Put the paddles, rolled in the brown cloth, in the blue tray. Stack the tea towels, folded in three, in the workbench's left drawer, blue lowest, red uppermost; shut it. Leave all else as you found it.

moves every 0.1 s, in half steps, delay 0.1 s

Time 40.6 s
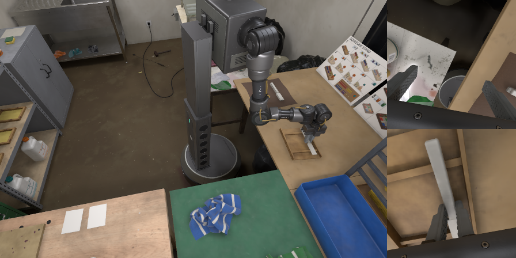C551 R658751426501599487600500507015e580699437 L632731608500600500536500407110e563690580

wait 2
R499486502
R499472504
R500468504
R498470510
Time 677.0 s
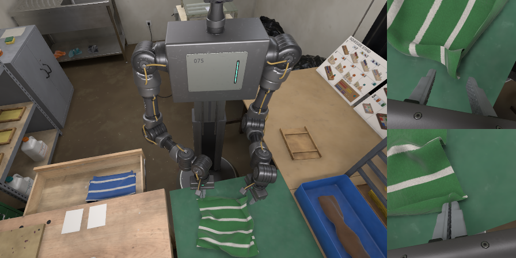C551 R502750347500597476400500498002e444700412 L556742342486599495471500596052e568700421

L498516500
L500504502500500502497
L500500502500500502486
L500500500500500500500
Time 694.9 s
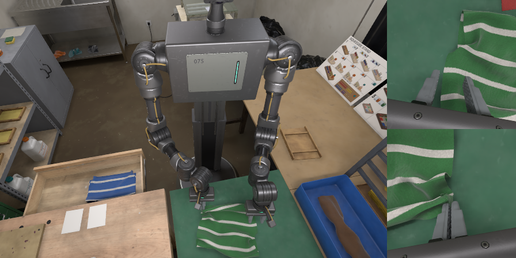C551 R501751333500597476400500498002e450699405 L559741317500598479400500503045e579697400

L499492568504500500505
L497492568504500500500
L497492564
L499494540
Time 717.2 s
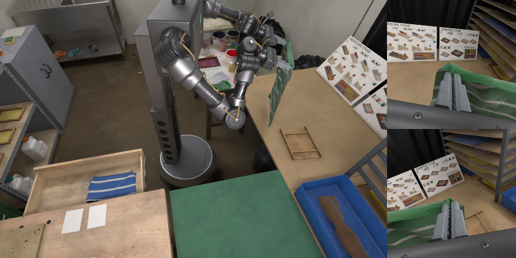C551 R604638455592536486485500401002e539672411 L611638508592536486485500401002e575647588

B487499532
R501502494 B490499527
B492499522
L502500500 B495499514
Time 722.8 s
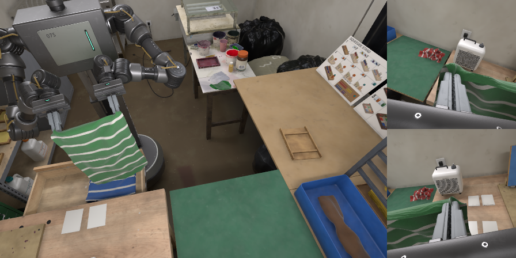C551 R369638365534536413407500464002e299672400 L420638384533536413407500464002e471647453

B501502459
B501502466
R502500501 B501502474
L504500501 B501502482
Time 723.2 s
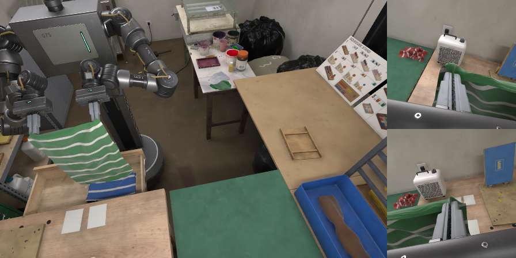C551 R351638363522536409403500476002e285672407 L403638376522536409403500477002e463647437

R504500501 L506500501 B501502490
hold
hold
hold
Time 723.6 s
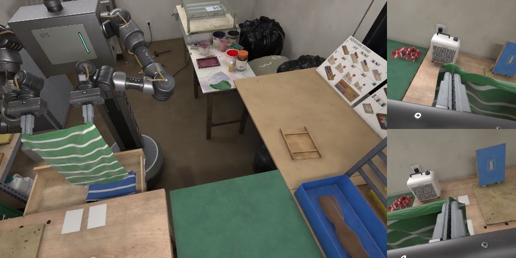C551 R346639363519536409402500480002e282672409 L399639373519536409402500480002e461647433

hold
hold
B500500500
hold
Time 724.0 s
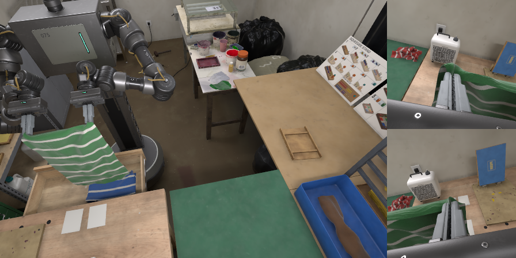C551 R347639363519536409402500480002e282672408 L399638374519536409402500480002e461647433

hold
hold
hold
hold
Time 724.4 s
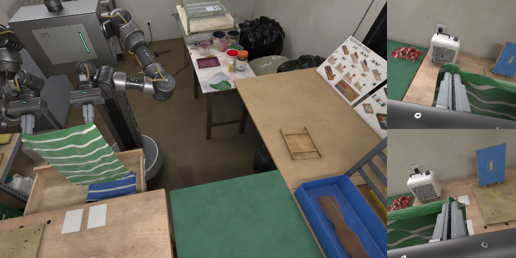C551 R347639363519536409402500480002e282672408 L399638374519536409402500480002e461647433

hold
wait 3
R500504500 L500504498
R500522492504500501500 L500520492504500501500
R497540483510502502500 L499540484510502502500
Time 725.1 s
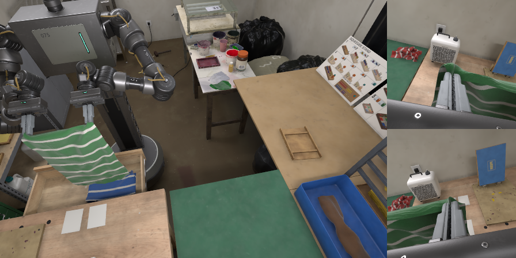C551 R347639363519536409402500480002e282672408 L399639373519536409402500480002e461647433

R496548481512502502500 L501550478512502502500
R496550479512502502500 L501550476512500502500
R496550479512502502500 L501550478510500502500
R496550481510502502500 L500550480510502502500
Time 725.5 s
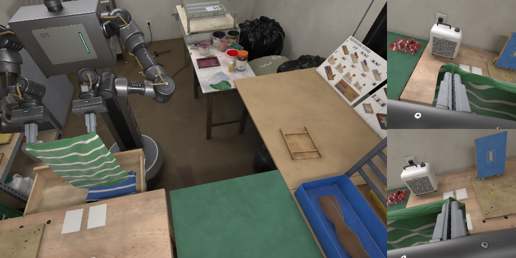C551 R346650358517544412402500481002e279675412 L399650368517545412402500481002e458655437

R495550483510502502500 L502550480510502502500
R498550481512502502500 L502550478512502502500
R498550481512502502500 L502550478512502500500
R496550481512502502500 L501550478512500500500
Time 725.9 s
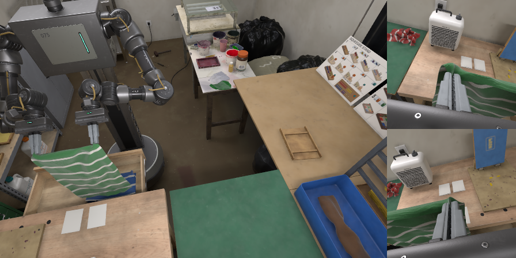C551 R346659354516551415402500482002e277677414 L399659364515551415402500482002e455663441

R496548481512502502500 L501548478510500502500
R496550481512502502500 L502548478510500502500
R496550481510502502500 L502550478510500502500
R495544483510502502500 L502546480510500502500
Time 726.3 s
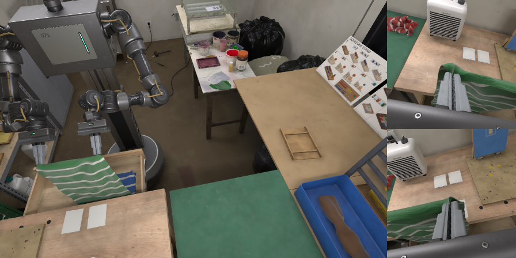C551 R346671350514558420401500483002e277679416 L399670359514558420401500483002e447672445

R496528489 L502530488
hold
hold
L504498501500500500500
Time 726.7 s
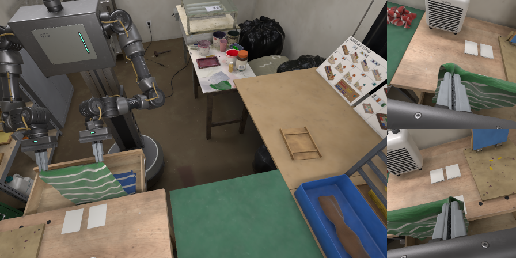C551 R345677347513562423401501484002e277680417 L399677356513562423401500484002e442677447

hold
hold
hold
hold
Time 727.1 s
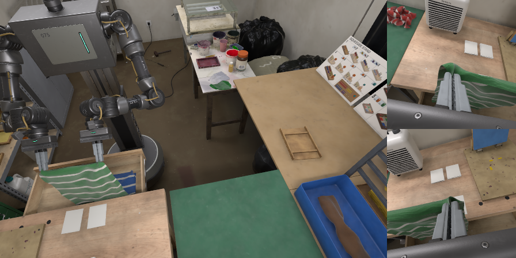C551 R345677348513562423401501484002e277680417 L399677357512562423401499484002e441677448

hold
hold
hold
L502498500
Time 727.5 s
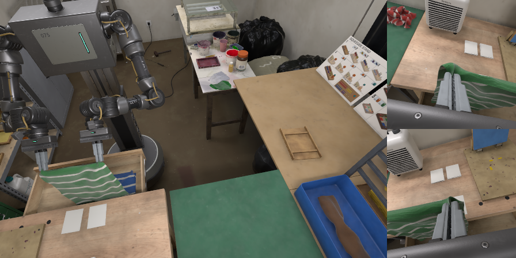C551 R345677348513562423401501484002e277680417 L399677356512562423401499484002e441677448

hold
hold
hold
hold
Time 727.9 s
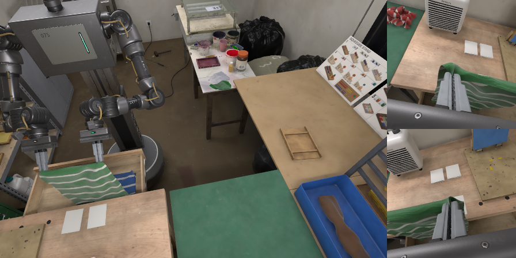C551 R345677348513562423401501484002e277680417 L399677356512562423401499484002e441677448

R500510510502500502500 L502510511
R500522520 L500520520
R497518532 L497516532
R494508540 L496508540502500498500
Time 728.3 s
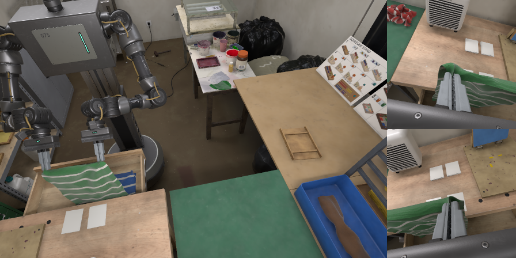C551 R345680350513563423401500483002e275680417 L399680359512562423401500484002e444677449

R493506545502502500500 L495506544
R491506545 L493508545502500500500
R491508545502500500500 L495508546
R491508543502500500500 L495508544504500501500
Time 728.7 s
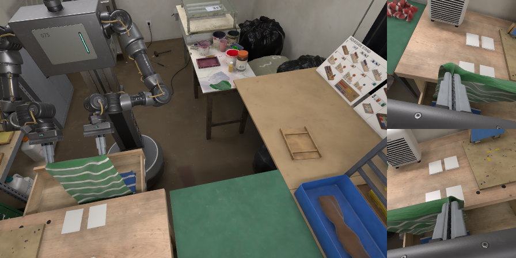C551 R344681360513563424401500484002e273682421 L397681369512563423401500484002e450674450

R492510541504500501500 L495510544
R492510541 L493512545e525480497
R493510543 L495510544502498500500e524478493
R493510542502500502500 L495510542504498499500e515488499
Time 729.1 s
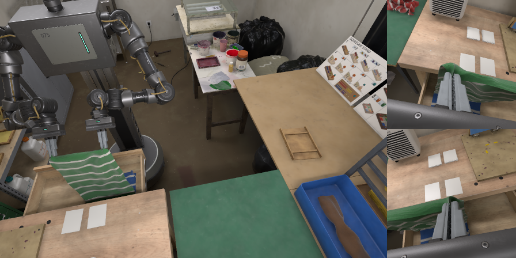C551 R342684371513565425401500483002e270685426 L396684379512565425401500484002e457670450

R493518535506502501500e498512522 L495516536506500499500e507498506
R494526529506502501500e497514524 L495522532506500501500e504504509
R494528527506500501500e496512522 L496528530506500501500e503510513
R494526527507500504500e492510519 L496528528506500501500e501508513
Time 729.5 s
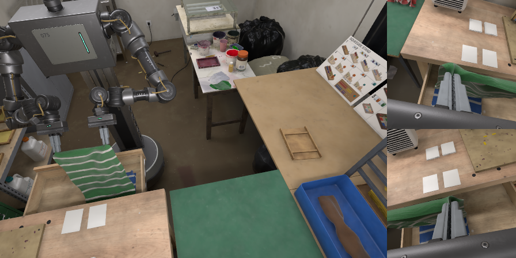C551 R341688377512567427401500484002e269687429 L394687386512567427401500484002e458670451

R494526527508500502500e492508517 L496528528508500500500e501508513
R494528527506500501500e492508519 L498528528508500500500
R494528527506500501500e492508519 L496526528506498501500
R495526525506500501500 L496526528506498501500
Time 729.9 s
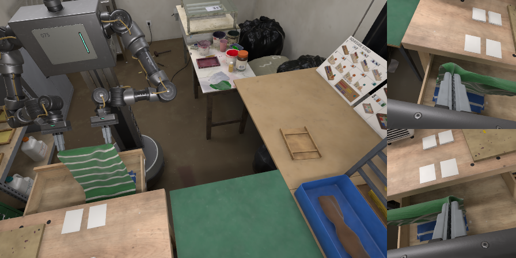C551 R340694383512571430401500484002e267689433 L394694391511571430401500484002e459672454

R494528527508500502500 L496528528508500502500
R494528527508500502500 L497528526508500502500
R494526527506500501500 L497526526506500501500
R495526525506500501500 L496526528506500499500
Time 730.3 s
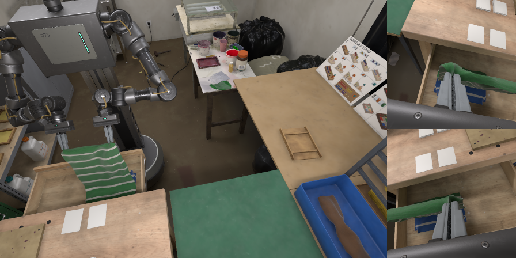C551 R339700389511575434401500483002e265691437 L393700397510574434401499484002e459674457

R494528527505502503500 L496528530506500499500
R494530529507502504500 L496530530508500502500
R494530527508500502500 L496530530508500502500
R494530529508500502500 L496530530506500501500
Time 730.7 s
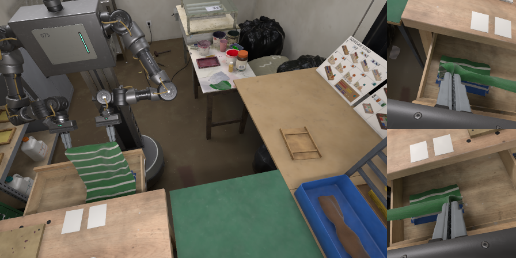C551 R338706395510578438401500484002e263691440 L391706403510578438401500484002e459676459

R494530529506500501500 L496528530506500499500
R494528529506500501500 L496528528508500500500
R494528527508500502500 L496530528508498502500
R495528524508500502500 L497528524506498501500
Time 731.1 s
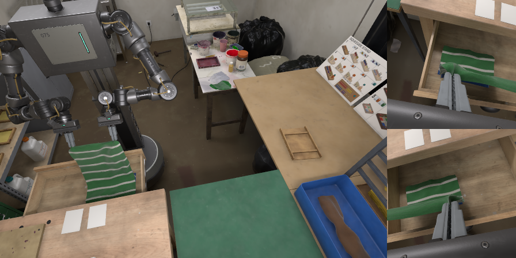C551 R337713402510581442401500484002e260693445 L390713411509581443401500484002e459678463

R500518500 L502518500504500501500
R504506472 L506506473
R507500457 L508502459
R507502455 L509500455
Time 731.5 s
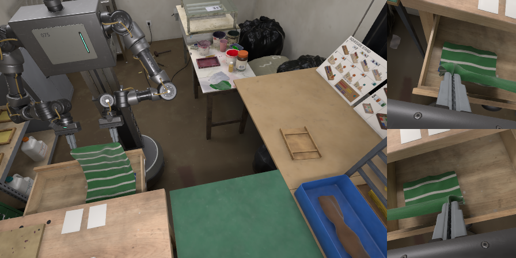C551 R337716399509582444401500483002e261693445 L391715408509583444401500484002e458680466

R507502457 L507502457
R504504460502500500500 L507504458500500498500
R504506460 L508506459502500498500
R507506458 L508506459
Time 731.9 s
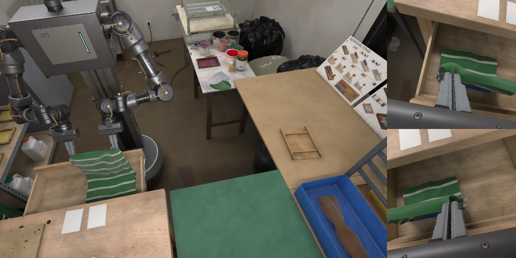C551 R339717390509583445401500484002e264693444 L392716399509583445401500484002e452685469

R507504458500500500500 L508506461
R507506458502500500500 L508506459500500500500
R507508458 L509510457502498500500
R505510458502500500500 L508512459502498500500
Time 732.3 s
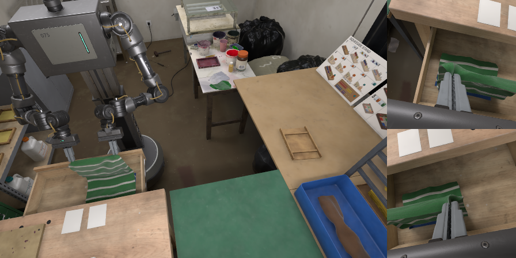C551 R340719382509584446401500483002e268694443 L394718391508584447401500484002e443690472

R505512456504500501500 L509512457502500500500
R507514457 L509512457
R507512457502502500500 L509512457502500500500
R504512460 L508512459502500498500
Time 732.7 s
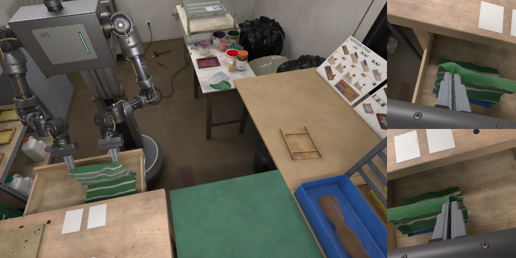C551 R342722372509585449401500484002e275694440 L395722381508585449401499484002e430694473

R503506474502500500500 L505508475
hold
hold
hold
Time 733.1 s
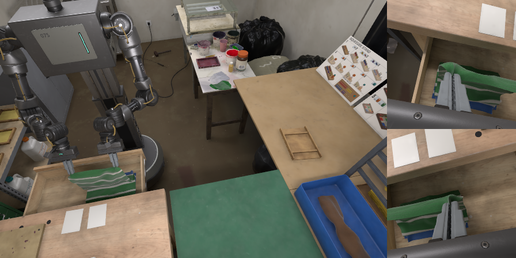C551 R342723369509586450401500484002e277693439 L396723377508586449401500484002e428694471

hold
hold
R498500498
hold
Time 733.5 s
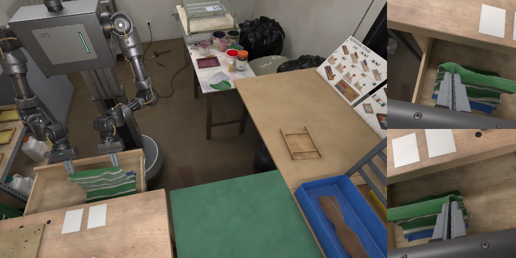C551 R342723369509586449401500484002e277693439 L396723377508586449401500484002e428694471

hold
hold
hold
hold
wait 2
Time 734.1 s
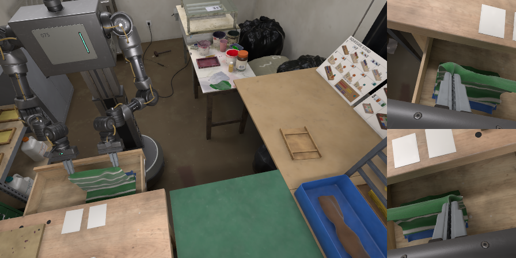C551 R342723369509586449401500484002e277693439 L396723377508586449401500484002e428694471

R498482512496500501500 L500482510496500499500
R498462522490500500500 L498462522492500498500
R496456528488500498500 L498454528490500498500
R496456528490502498500 L499456526490500498500
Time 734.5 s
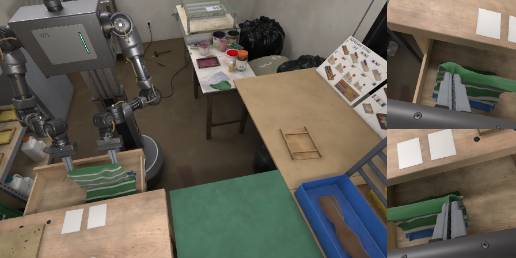C551 R342718372509583445401500483002e274693439 L395717380509583446401500484002e432693471

R496456528490502500500 L499456526490500500500
R498456522490500500500 L499456522490500500500
R501454504490500498500 L501456506490500498500
R502454488490500498500 L504454489490500498500
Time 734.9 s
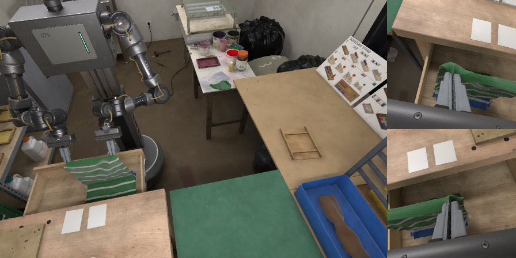C551 R342708377510579439401500484002e269691437 L395708385509579439401500485002e445687467

R502454480490500500500 L506454481490500498500
R504452478488500500500 L504452478488500498500e522468462
R504454478488500498500 L504452480488500498500
R504452478488502498500 L506452481490498498500
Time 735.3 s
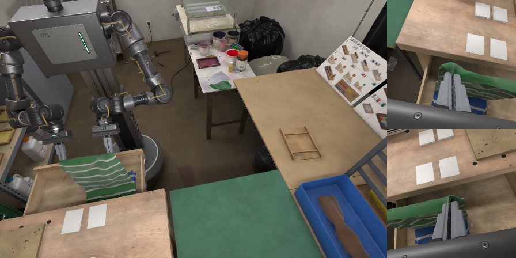C551 R343698373511573433401500484002e270689432 L396698381510573433401500485002e451681460

R504452480490502500500 L506452481490500498500
R504452478490500500500 L506452479490500498500
R505460476492500498500 L507460477492500498500
R504466472494500499500 L506464473494500499500
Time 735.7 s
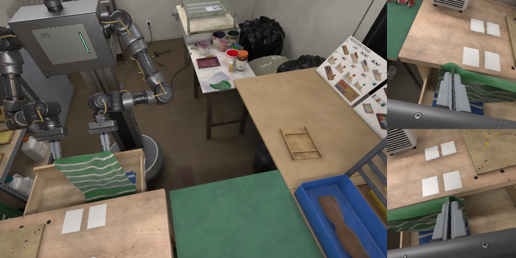C551 R344687367512567427401500484002e272685425 L397687376511568427401500485002e453675453

R502468470494500499500 L504468470494500499500
R504468472 L504468470494500499500
R504468472496500499500 L506466471494500499500
R504468472494500501500 L506466473
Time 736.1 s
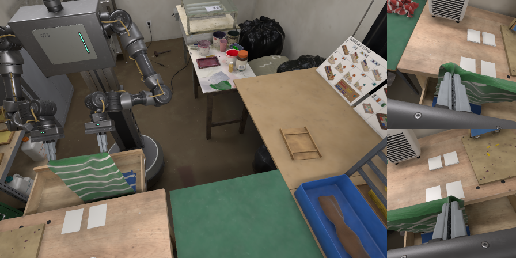C551 R345680361513565425401500484002e276684423 L398680369512565425401500485002e450675450

R504466472494500501500 L506468473496498499500
R503468474496500499500 L504470472494498499500
R502482482 L504480482
R501492494498502500500
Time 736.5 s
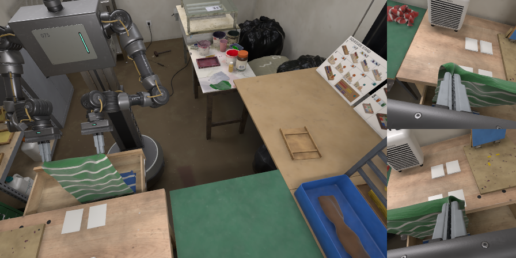C551 R346674356513563423401500484002e278682420 L399674364512562423401500484002e448674448

R500498502
hold
hold
hold
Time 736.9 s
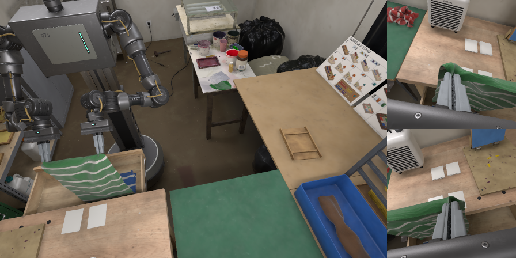C551 R346674356512562423401500484002e278681419 L399674364512562423401500484002e448674447

hold
hold
hold
hold
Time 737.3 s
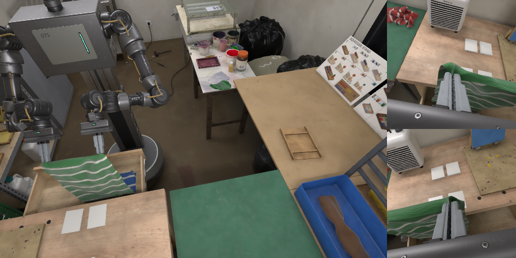C551 R346674356512562423401500484002e278681419 L399674364512562423401500484002e448674447

hold
hold
hold
hold
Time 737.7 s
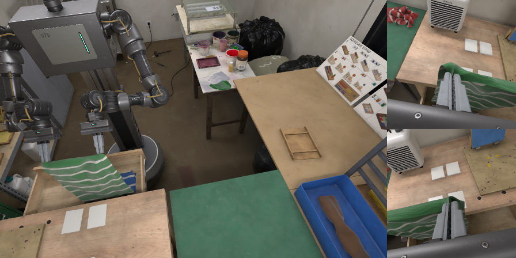C551 R346674356512562423401500484002e278681419 L399674364512562423401500484002e448674447

hold
hold
hold
hold
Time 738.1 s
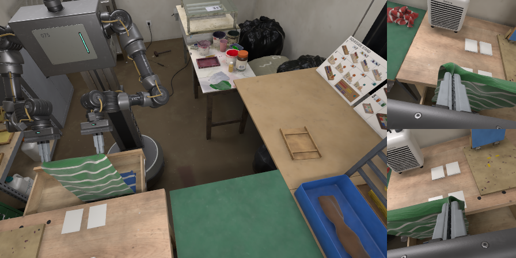C551 R346674356512562423401500484002e278681419 L399674364512562423401500484002e448674447

hold
hold
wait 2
R497500505 L499500506
R496502511 L498502512
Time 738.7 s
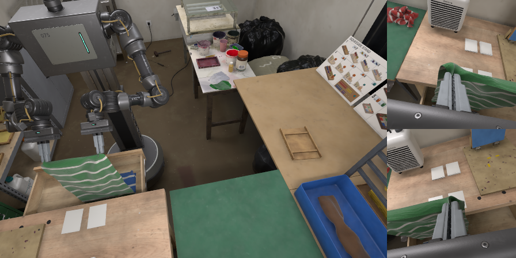C551 R346674356512562423401500484002e278682419 L399674364512562423401500484002e448674447

R495502513e500506510 L497502514
R495502513 L497502514
R496508511 L498506512
R496514507 L498512508
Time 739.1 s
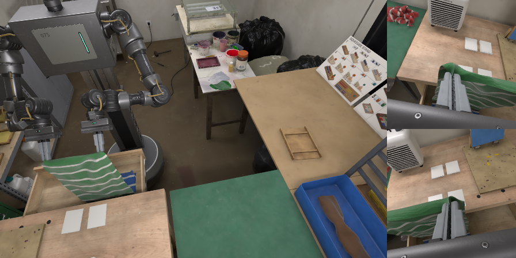C551 R345674358512562423401500484002e278683421 L398674367512562423401500484002e450672447

R499514506 L499514506
R498514508 L500514508
R496514520 L498514520
R494514531502500500500 L495514532502500500500
